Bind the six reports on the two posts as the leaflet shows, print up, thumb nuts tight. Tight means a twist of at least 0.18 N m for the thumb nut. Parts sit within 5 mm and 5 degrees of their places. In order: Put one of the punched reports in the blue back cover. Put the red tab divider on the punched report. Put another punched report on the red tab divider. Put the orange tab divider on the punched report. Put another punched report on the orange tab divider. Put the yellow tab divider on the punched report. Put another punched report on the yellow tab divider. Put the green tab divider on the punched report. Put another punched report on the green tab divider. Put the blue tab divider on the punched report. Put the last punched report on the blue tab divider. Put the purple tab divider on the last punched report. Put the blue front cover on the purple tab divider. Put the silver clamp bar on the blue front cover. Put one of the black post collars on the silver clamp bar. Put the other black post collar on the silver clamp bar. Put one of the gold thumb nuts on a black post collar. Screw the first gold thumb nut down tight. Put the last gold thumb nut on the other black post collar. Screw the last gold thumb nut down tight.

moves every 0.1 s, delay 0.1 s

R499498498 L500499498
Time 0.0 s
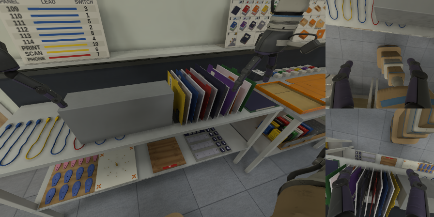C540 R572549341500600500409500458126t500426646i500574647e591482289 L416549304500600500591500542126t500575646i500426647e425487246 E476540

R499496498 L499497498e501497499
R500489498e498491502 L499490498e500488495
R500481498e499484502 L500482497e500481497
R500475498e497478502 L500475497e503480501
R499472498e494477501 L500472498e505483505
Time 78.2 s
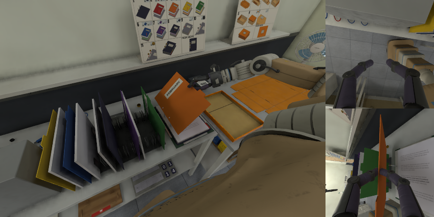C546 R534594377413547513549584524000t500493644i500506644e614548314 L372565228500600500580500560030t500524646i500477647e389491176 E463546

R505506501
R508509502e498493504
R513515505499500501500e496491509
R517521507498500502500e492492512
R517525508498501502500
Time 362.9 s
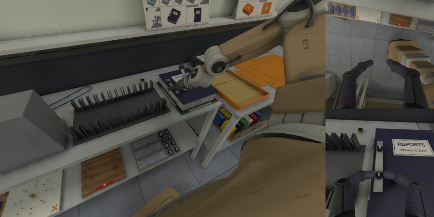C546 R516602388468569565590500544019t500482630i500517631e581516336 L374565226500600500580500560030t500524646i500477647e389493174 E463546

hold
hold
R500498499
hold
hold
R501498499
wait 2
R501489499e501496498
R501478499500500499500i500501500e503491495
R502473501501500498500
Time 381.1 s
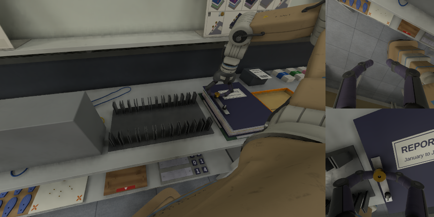C546 R567603369500600500594500467020t500481629i500517629e595514327 L374565226500600500580500560030t500524646i500477647e389493174 E463546

R500498499500555499500e496496501
R500498499500555500500
R500498499500555500500e498498500
R500498499500555500500
R500498499500556500500
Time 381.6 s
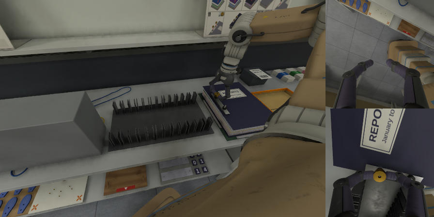C546 R567602370500600500521500402020t500481629i500518630e595514327 L374565226500600500580500560030t500524646i500477647e389493174 E463546

R500498499500556500500e498498501
R500498499500555500500
R500498499500555500500e497497501
R500498499500556500500
R500498499500556500500
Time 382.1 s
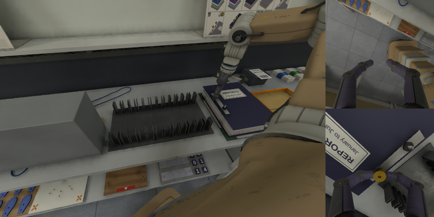C546 R567603370500600500434500425020t500481629i500518630e595514327 L374565226500600500580500560030t500524646i500477647e389493174 E463546

R500499499500556500500e498498500
R500498499500555500500
R500498499500554500500e498498501
R501499499500554501500e499498500
R501498498500556500500
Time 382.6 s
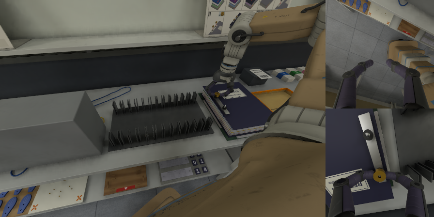C546 R567603370500600500402500519020t500481629i500518630e595514327 L374565226500600500580500560030t500524646i500477647e389493174 E463546

R501498498500556500500e498499501
R501499499500556500500
R500498499500556500500e499500501
R500498498500556501500e499499500
R500499498500556501500
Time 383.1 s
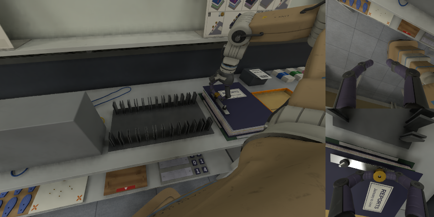C546 R567603370500600500477500597020t500481629i500518630e595514327 L374565226500600500580500560030t500524646i500477647e389493174 E463546

R501499498500552500500
R501498498500532500500
R500498498501512500500
hold
R500498498500500500500
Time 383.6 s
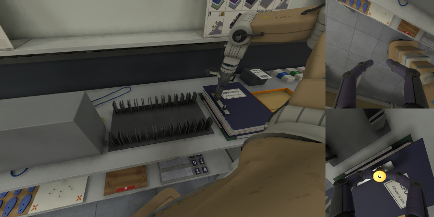C546 R567603370500600500536500593020t500481629i500518630e596515327 L374565226500600500580500560030t500524646i500477647e389493174 E463546

hold
hold
R500498498500499500500t500506497i500490495
R500498498500494500500t500502499i500496499
R500498498500475500500t500499500i500501500
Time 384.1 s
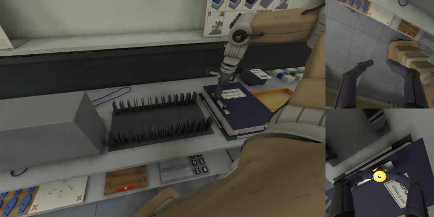C546 R567603369500600500536500593020t500481629i500518630e596515327 L374565226500600500580500560030t500524646i500477647e389493174 E463546

R500498499501456500500t500497500i500503500
R500499499501448500500t500495500i500504500
R500499499500444500500
R500498499500445500500
R500498499500445500500
